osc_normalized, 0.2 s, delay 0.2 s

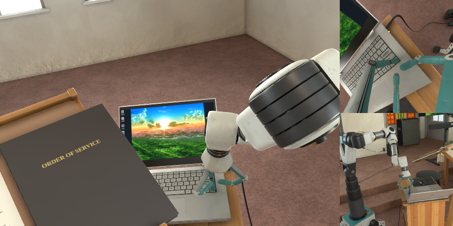R 277 -523 745, -12 -30 -95, 33 89 -32, 9, tips 0 0 200, 14 8 146, -14 8 146. Base. Camera 770 84 1472, -46 -74 -50, -81 58 -12

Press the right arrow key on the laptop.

[0.001, 0.002, 0.201, 0.000, 0.000, 0.000, 0.90, 0.000, 0.000, 0.000, 0.000, 0.000, 0.000, 0.000, 0.000, 0.000, 0.000, 0.000, 0.000]
